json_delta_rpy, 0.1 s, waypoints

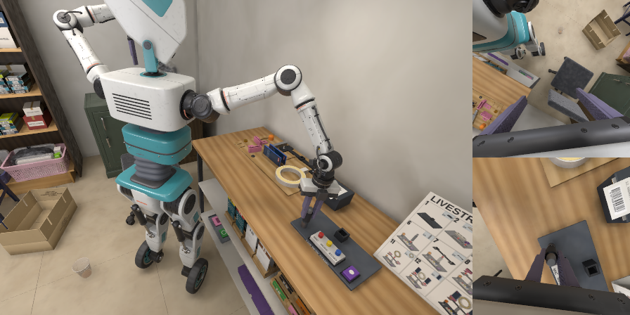R 25 -704 87, 0 1 -100, 35 -94 -1, 29. L 339 282 472, 0 0 -100, 0 100 0, 128. Base. Camera -618 -614 720, 78 28 -56, 37 -93 6

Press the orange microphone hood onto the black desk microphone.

{"right": {"position": {"x": 0.0, "y": 0.0, "z": -6.1}, "rotation": {"roll": -0.8, "pitch": 0.1, "yaw": 0.0}, "grip": 0.15}, "left": {"position": {"x": 0.0, "y": 0.2, "z": -0.1}}, "base": {"forward": 0.0, "left": 0.0, "turn_left": -0.1}}
